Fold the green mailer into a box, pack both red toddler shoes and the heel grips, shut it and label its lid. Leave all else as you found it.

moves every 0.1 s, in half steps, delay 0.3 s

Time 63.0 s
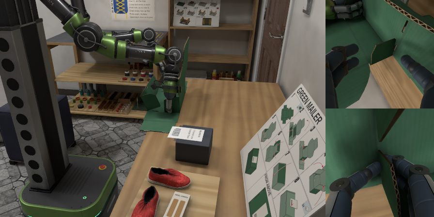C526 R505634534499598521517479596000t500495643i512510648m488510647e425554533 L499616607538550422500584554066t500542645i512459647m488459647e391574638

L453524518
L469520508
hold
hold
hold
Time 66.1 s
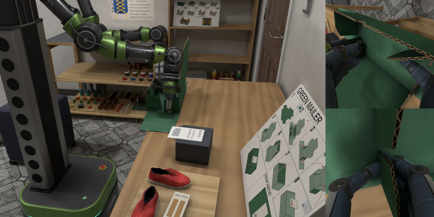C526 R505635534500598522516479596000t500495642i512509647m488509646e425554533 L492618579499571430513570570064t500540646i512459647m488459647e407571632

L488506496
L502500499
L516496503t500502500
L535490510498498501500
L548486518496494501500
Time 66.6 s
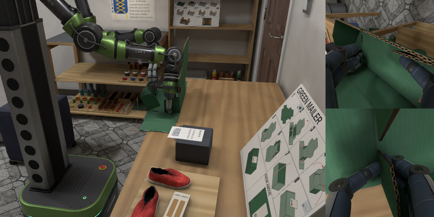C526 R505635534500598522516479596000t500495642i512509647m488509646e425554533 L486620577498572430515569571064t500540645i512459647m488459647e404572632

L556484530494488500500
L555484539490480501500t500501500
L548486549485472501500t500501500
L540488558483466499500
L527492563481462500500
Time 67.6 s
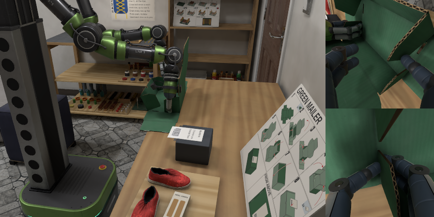C526 R505635534500598522516479596000t500495642i512509647m488509646e425554533 L500616591517562423497578562066t500543645i512459647m488459647e404572636

L439508514493448504500
L438508510494448506500
L439506501494450506500
L442506490494454506500
L456500464495462504500
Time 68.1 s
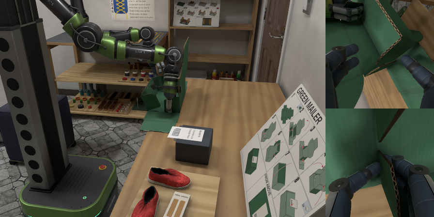C526 R505635534500598522516479596000t500495642i512509647m488509646e425554533 L490617597543557430475582551066t500543645i512459647m488459647e386574638

L472494442496472501500
L498484437498480501500
L520478445
L536476463500492500500
L543480477
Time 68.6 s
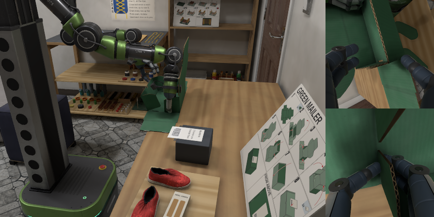C526 R505635534500598522516479596000t500495642i512509647m488509646e425554533 L483617593557556440462583541066t500543645i512459647m488459647e375573642

L540484487t500499500
L531488492
L515494495
L499498498t500498500
L489502499
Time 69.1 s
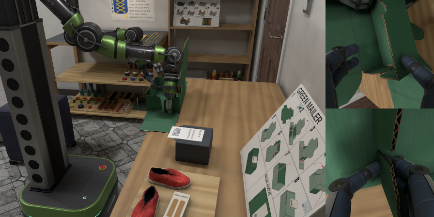C526 R505635534500598522516479596000t500495642i512509647m488509646e425554533 L490614587560556443460583539066t500543645i512459647m488459647e383574640

L484502501t500498500
L484504501t500499500
L484504501
L487504500t500501500
hold
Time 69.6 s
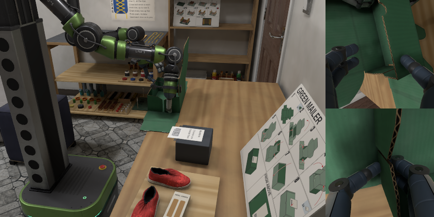C526 R505635534500598522516479596000t500495642i512509647m488509646e425554533 L489613587560556443460583539065t500542645i512459647m488459647e382574640

hold
hold
hold
L492502513497502499500t500492500i500508500m500508500
L485508530497506497500t500488500i500512500m500512500
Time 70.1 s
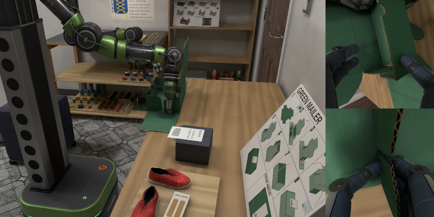C526 R505635534500598522516479596000t500495642i512509647m488509646e425554533 L487614587560556443460583539066t500542645i512459647m488459647e380574640

L478522560492514494500t500488500i500512500m500512500
L478538585486522490500t500488500i500511500m500511500
L481552609481530487500t500496499i500504499m500504499
L488562622476534485500t500497500i500503500m500503500
L491566627475536481500t500497499i500503499m500503499
L496570628474536479500t500491498i500507499m500507499
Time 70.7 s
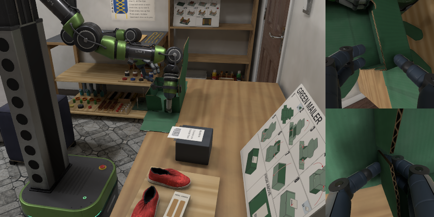C526 R505635534500598522516479596000t500495642i512509647m488509646e425554533 L485617596557551436465586538038t500528646i512473647m488473647e374573640

L499578618474532479500t500498500i500502500m500502500
L501588605472524480500t500494499i500505499m500505499
L507604580472510480500t500503502i500498501m500498501
L512614557471496482500t500503501
L513606534476490485500
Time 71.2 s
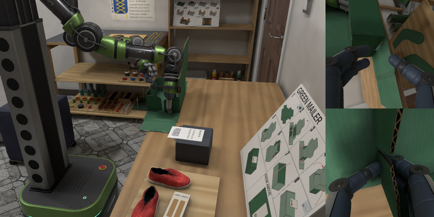C526 R505635534500598522516479596000t500495642i512509647m488509646e425554533 L483630619544532416483595528027t500522644i512478646m488478646e383574637

L511586522482488489500i500499500m500499500
L506556511
hold
L500512500500496500500
hold
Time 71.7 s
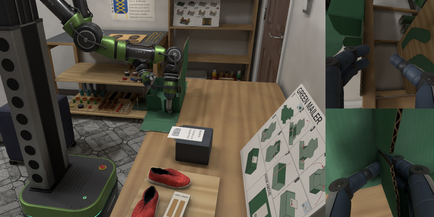C526 R505635534500598522516479596000t500495642i512509647m488509646e425554533 L486648629548512413494599510031t500525645i512476647m488476647e399573645

hold
hold
L509504495500500500500
L523506492497500499500
L543508490
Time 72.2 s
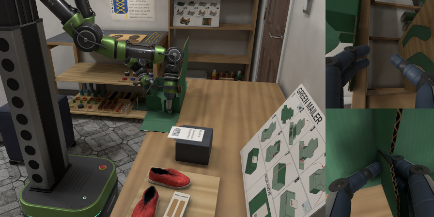C526 R505635534500598522516479596000t500495642i512509647m488509646e425554533 L486651629550511414495599509031t500525645i512476647m488476647e400573645

L559502487
L559484487
L549464488
L530442490500502500500
L516426492500506500500
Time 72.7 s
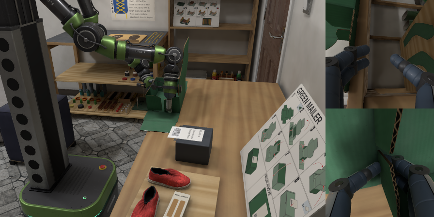C526 R505635534499598522516479596000t500495642i512509647m488509646e425554533 L493652628550509414495600508031t500525645i512476647m488476647e408571648

L509416489502514499500
L508412485502520499500
L511416475504530499500
L515418468503538497500
L520424458503546495500
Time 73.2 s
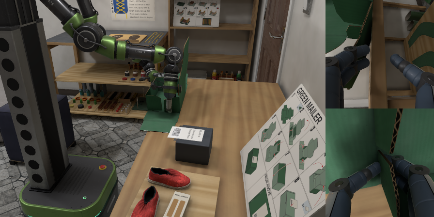C526 R505635534500598522516479596000t500495642i512509647m488509646e425554533 L497639626545510411496600509031t500525645i512476647m488477646e404572646

L522428451504550492500
L523436442504552492500i500497501
L525440435505552490500
L525448429505550490500
L526454424506546487500i500497501
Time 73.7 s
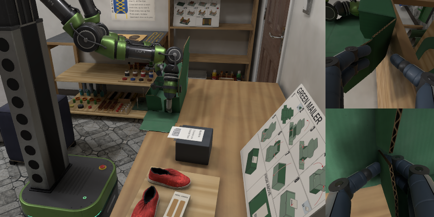C526 R505635534500598522516479596000t500495642i512509647m488509646e425554533 L500625618519511403502599512030t500525645i512478646m488477646e412570646

L525464422511540488500
L523472423516532486500i500496501
L522480432525522486500
L519488443533510485500
L515492455541502484500
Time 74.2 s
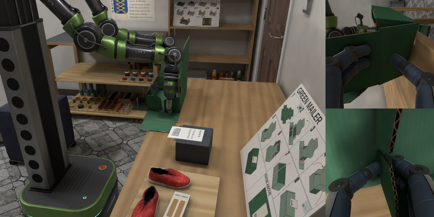C526 R505635534500598522516479596000t500495642i512509647m488509646e425554533 L504617605491516402513598515031t500525645i512477647m488477646e425565644

L510494461546496485500
L505496465550492486500
L502500468551490488500
L501502472552488485500i500499501
L501504477550488486500
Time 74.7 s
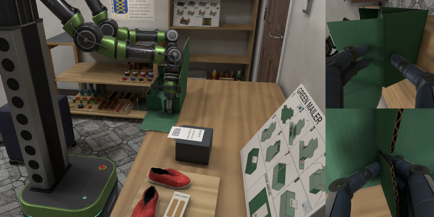C526 R505635534500598522516479596000t500495642i512509647m488508646e425554533 L507615597490541409523590538032t500525645i512475647m488477646e423567639

L501508479552488485500i500500501
L502510480553488487500
L500512481553488489500i500502500
L499512484552488491500
L495514485553490495500i500503499
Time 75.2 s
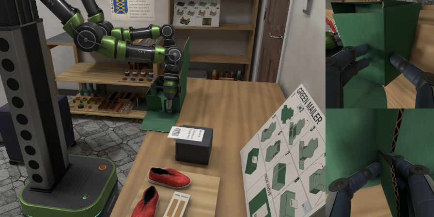C526 R505635534499598522516479596000t500495642i512509647m488509647e425554533 L508617593501571430527568569033t500525645i512473647m488476646e417569634

L494514487554490497500i500503499
L494516487554490497500i500503500
L494518487554490497500i500503500
L494520489553490495500i500503500
L497524491553490493500i500504500
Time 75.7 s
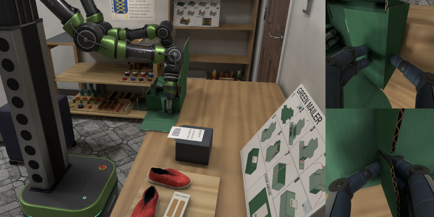C526 R505635534499598522516479596000t500495642i512509647m488509647e425554533 L507619591507589454524543587032t500525645i512475646m488476646e417568628

L497528492550492492500
L498534494546492491500t500499500
L499542496535494493500
L499546498525496494500
L498544501516498497500
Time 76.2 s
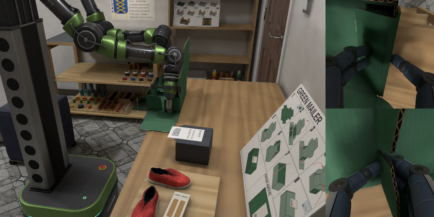C526 R505635534499598522516479596000t500495642i512509647m488509647e425554533 L507623590513598485520512597031t500525645i512477646m488476646e420566621

L498534501i500501500
L500522500
hold
hold
hold
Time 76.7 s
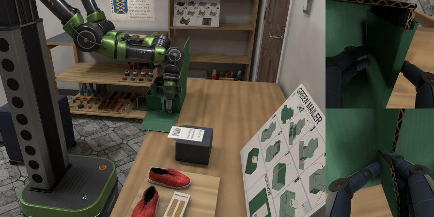C526 R505635534499598522516479596000t500495642i512509647m488509647e425554533 L507630590515599497518500598031t500525645i512477647m488476646e421565618

Li500501500
Li500500501
Lt500496500i500501500m500504500
Lt500495500
L501500502t500498500i500501499m500505500
L501500504498500501500t500494498i500506498m500504499
L503500503t500482492i500516495m500513495
L504500505496502501500t500471486i500524491m500522491
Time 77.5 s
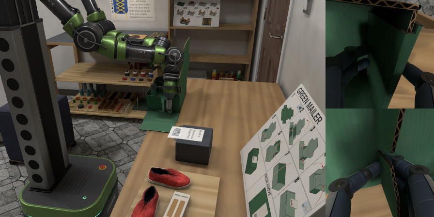C526 R505635534499598522516479596000t500495642i512509647m488509647e425554533 L507630590515599497518500598028t500523646i512477647m488478647e421565618

L503498503t500471484i500523490m500522490
L504498501496504499500t500474486i500517493m500517493
L506498498496502499500t500478489i500514495
L506498500496502499500
L506498500496502501500i500515494m500516494
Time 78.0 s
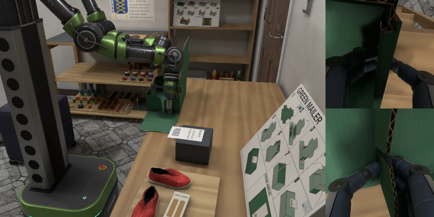C526 R505635534499598522516479596000t500494642i512508647m488508646e425554533 L507631592515599496518502598003t500511641i512491642m488490642e421565619

L505498503496502501500t500478488i500516493m500517493
L505496503496504499500
L506496504492504501500
L504498505488504502500t500478488i500518492m500518491
L504498507484504503500
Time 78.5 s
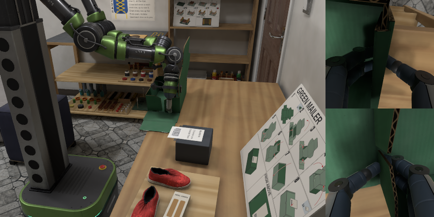C526 R505635534499598522517479596000t500494642i512508647m488508646e425554533 L508631592514599493520504598003t500510641i512490644m488490644e421565620

L502500506482502504500
L502498506
Lt500480489i500519491m500520490
hold
hold
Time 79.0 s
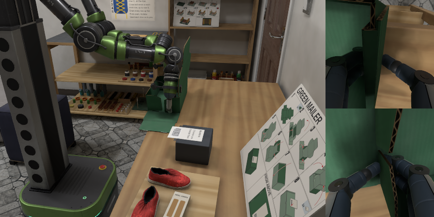C526 R505634534500598522516479596000t500494642i512508647m488508646e425554533 L509630593512598483522514596003t500509641i512489644m488489644e420566622

hold
L500500500
hold
hold
hold
L500500500
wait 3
Lt500486493i500514494m500515493
Lt500496498i500504498m500505498
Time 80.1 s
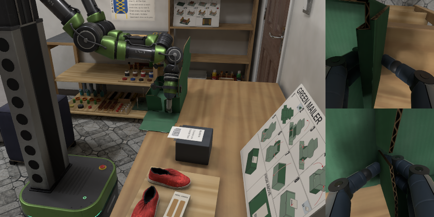C526 R505634534500598522517479596000t500494642i512508647m488508646e425554533 L509631593512598482522515596004t500510642i512488645m488488645e421566622

Lt500501500i500499500m500499500
Lt500502500i500498500m500498500
Lt500503500i500497500m500497500
Lt500504500i500495500m500496500
Lt500516503i500484501m500485501
Lt500525503i500473500m500473500
Lt500528503i500465499m500465499
Li500469498
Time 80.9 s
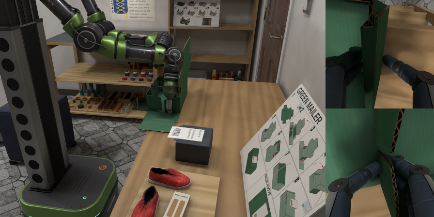C526 R505635534500598522517479596000t500494642i512508647m488508646e425554533 L509631593512598482522515596018t500516642i512480645m488481645e421566622

Lt500511500i500478497m500491500
Lt500505500i500489498m500503501
L499500498500502500500i500506501m500507501
L500498500504506499500i500513502m500507501
L500498500508512497500i500514503m500506501
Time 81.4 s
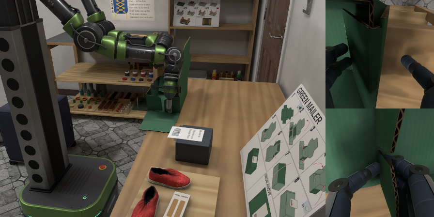C526 R505635534500598522517479596000t500494642i512508647m488508646e425554533 L509630593512598482522515596081t500545645i512441644m488451646e421566622

L502496499513520496500m500506501
L503496495519528494500m500505501
L504494492523536492500i500503500
L504494492525540492500i500503500
L504492492524542490500i500503500m500499500
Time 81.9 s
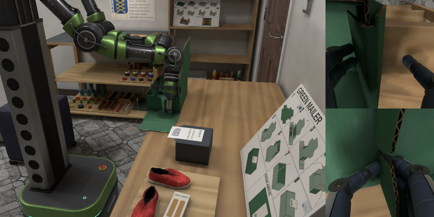C526 R505635534500598522517479596000t500494642i512508647m488508646e425554533 L509630593512598486530510595072t500545645i512454647m488457647e420566622

L504488492523544488500i500503500m500497499
L504486494523544488500
L503486495523544486500i500503500
L503486495523542486500i500504500m500499500
L503484495523540482500
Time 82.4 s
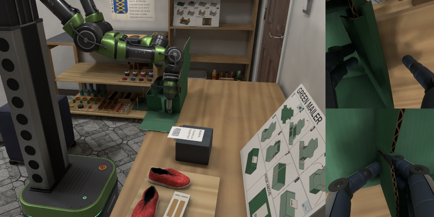C526 R505635534500598522517479596000t500494642i512508647m488508646e425554533 L510628592516599497555493583072t500545645i512455647m488457647e417567621

L504482494523538480500
L504480492524536477500
L506478494526534477500
L508478491527532474500i500504500
L510478492527530474500
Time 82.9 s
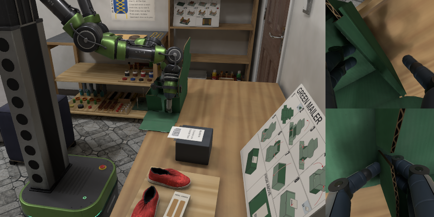C526 R505635534500598522517479596000t500494642i512508647m488508646e425554533 L511625591528596507573475564072t500545645i512455647m488456647e411569623

L510482492527530474500
L510484491525532475500
L508488491523536475500
L503494491519538481500
L501500491516540484500i500505500
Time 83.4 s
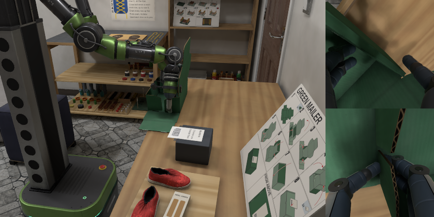C526 R505635534500598522517479596000t500494642i512508647m488508646e425554533 L513621590545588516578453542072t500545645i512455647m488456647e405571624

L499504492511534490500
L498504494508528493500
L499504496
L499502498501510497500i500503500
hold
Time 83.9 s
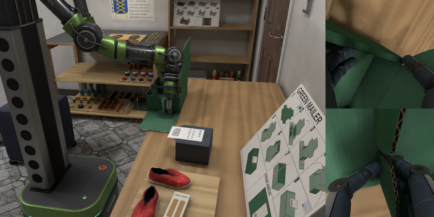C526 R505635534500598522517479596000t500494642i512508647m488508646e425554533 L514620588557582513579442518072t500545645i512457647m488456647e400572628

Li500502500
hold
Li500501500
hold
L501502504500506500500
L499502504500512500500
